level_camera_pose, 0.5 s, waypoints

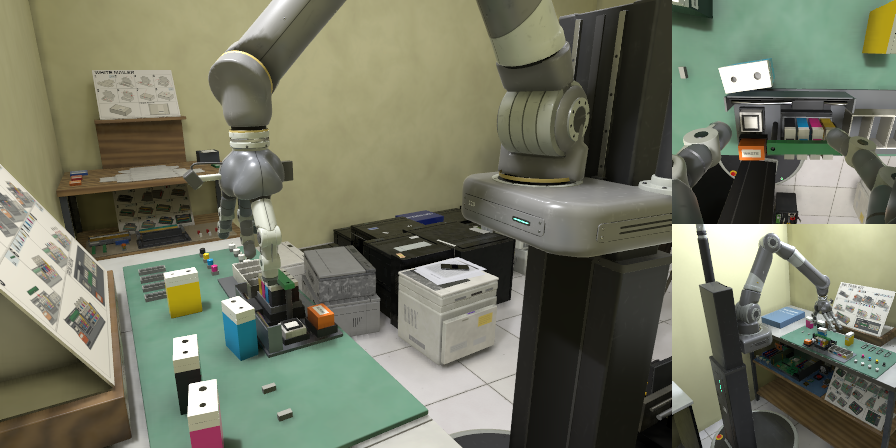R -134 252 690, -1 100 0, -42 -1 91, 96, tips 0 -65 176, 30 123 158, 0 54 178, -30 124 157. Camera 394, -1 28 96, 100 3 0
R466563422499600500458499591096t500500500i500500500m500500500r500500500

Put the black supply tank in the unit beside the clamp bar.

R459563402499600501462499593070t500516500i500502498m500489500
